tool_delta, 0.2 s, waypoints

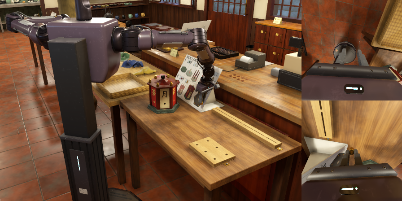R 289 727 1580, -12 98 15, -75 0 -66, 14. L -535 530 1772, 1 100 0, 83 0 56, 36. Base. Camera 826, -1 41 91, 100 4 0

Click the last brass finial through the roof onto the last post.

R453503477499500500492 L501501501500500500500 B500500500
